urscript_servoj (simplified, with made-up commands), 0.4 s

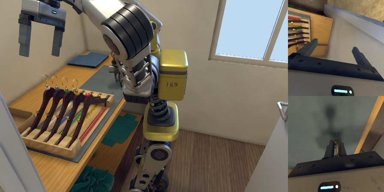R joints 71 92 -104 105 81 -58 -84, 293 -477 430, 0 0 -100, -99 -15 0, 12. L joints 4 142 40 100 129 -111 22, 301 305 958, 19 35 -92, 12 92 37, 110. Torso joints 468. Base. Camera -26 798 1166, 8 -83 -56, -99 -10 0
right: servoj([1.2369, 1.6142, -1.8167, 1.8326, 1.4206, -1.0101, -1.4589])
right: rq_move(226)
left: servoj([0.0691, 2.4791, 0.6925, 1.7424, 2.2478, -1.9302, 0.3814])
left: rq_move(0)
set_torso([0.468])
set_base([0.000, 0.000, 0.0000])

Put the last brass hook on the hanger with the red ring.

right: servoj([1.2959, 1.5303, -1.6886, 2.0758, 1.3696, -1.2368, -1.2348])
right: rq_move(255)
set_base([0.000, 0.000, 0.0004])
